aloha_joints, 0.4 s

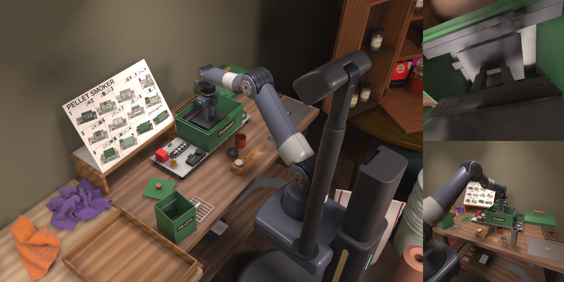R joints 10 60 46 0 74 -17, 668 -107 124, 0 0 -100, 12 -99 0, 32. Torso joints 507. Base. Camera -396 919 1278, 53 -52 -66, -71 -71 -1
[0.176, 1.050, 0.799, 0.000, 1.290, -0.299, 0.29, 0.507, 0.000, 0.000, 0.000]

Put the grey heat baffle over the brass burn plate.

[0.176, 1.054, 0.798, 0.000, 1.288, -0.300, 0.01, 0.507, 0.000, 0.000, 0.000]
